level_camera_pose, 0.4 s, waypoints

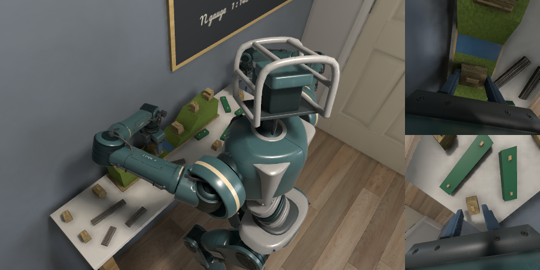R 237 982 1181, 0 100 0, -98 0 -21, 43. L -172 990 795, 0 100 1, 74 1 -67, 53. Base. Camera 1034, 3 75 66, 100 -3 0
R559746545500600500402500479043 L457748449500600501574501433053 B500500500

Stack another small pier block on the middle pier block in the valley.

R559753545500600500402500480043 L457747449500600500574500432071
